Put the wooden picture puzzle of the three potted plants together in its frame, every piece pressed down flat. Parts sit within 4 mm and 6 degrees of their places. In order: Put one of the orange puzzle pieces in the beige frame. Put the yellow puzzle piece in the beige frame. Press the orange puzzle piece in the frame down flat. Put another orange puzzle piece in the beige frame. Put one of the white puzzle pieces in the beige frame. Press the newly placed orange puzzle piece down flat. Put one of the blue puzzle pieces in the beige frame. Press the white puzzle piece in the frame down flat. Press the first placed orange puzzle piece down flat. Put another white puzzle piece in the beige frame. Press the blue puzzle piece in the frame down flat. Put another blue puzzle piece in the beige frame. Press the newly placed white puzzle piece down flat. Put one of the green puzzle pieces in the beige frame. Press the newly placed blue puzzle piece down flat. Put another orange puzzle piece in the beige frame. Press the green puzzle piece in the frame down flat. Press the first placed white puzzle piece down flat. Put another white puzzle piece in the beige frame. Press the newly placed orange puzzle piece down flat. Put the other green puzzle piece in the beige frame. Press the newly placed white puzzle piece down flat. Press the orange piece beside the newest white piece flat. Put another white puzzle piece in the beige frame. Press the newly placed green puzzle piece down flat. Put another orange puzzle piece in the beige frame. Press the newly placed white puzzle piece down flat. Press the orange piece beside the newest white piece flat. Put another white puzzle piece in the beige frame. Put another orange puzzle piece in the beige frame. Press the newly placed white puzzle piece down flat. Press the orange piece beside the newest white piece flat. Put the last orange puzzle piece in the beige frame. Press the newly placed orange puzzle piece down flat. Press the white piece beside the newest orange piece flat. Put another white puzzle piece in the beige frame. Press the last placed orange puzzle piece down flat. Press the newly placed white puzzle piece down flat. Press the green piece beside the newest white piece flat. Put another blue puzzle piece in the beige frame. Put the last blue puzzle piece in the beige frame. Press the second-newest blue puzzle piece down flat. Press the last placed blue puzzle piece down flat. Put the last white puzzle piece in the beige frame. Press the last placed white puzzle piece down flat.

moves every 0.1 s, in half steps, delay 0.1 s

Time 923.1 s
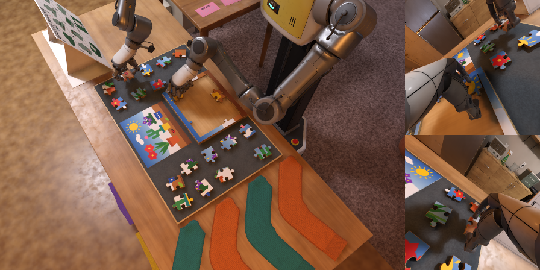C561 R418751465500600500417500445026t515522622i517578624m507549568r489546560e451641542 L475754447500600500581500558030t514481622i516417624m507453580r489457571e561728406

L503478470498502501500
L504486446
L506494428500504500500
L506500410502504499500e532486435
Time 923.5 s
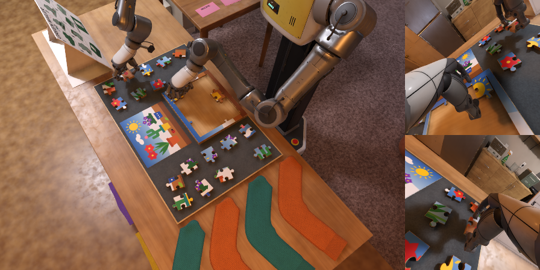C561 R418751466500600500417500445026t515522622i517578624m507549568r489546560e451641542 L475751439499600499582501557030t514481622i516417624m507453580r489457571e562726402

R506496499 L506498401500504500500e536482428
R520490495 L506496396500504500500e537480432
R539484489497500499500 L506498396500504500500e539480436
R570486478496500497500 L506498396501506502500e541478439
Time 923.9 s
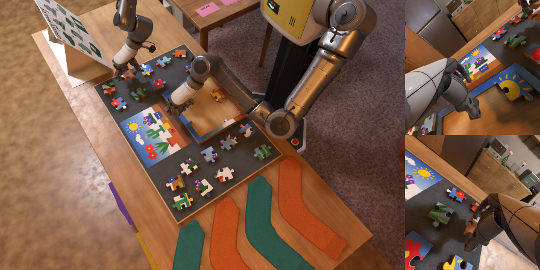C561 R420750465500600499417499445026t515522622i517578624m507549568r489546560e451640542 L476751419500600500584500555030t514481622i516417624m507453580r489457571e569724389

R597494469496500497500 L506498396e540476442
R619498460496502497500 L506498396501504502500
R629498458e496520457 L506498396500504500500
R634500455e496522439 L506498396500504500500
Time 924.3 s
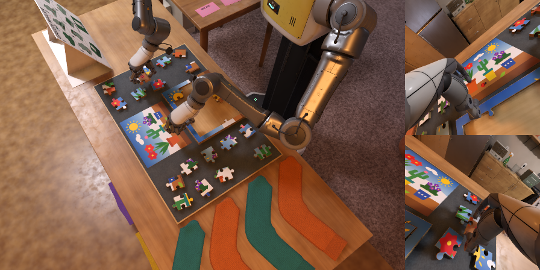C561 R440749458502600496416499446026t515522622i517578624m507549568r489546560e451642541 L476751398500600500586500552030t514481622i516417624m507453580r489457571e577719377

R634498455 L506498396498504501500
R637500456 L506496396499504503500
R635500457 L507500398501504502500
R635500457 L506498396500504500500
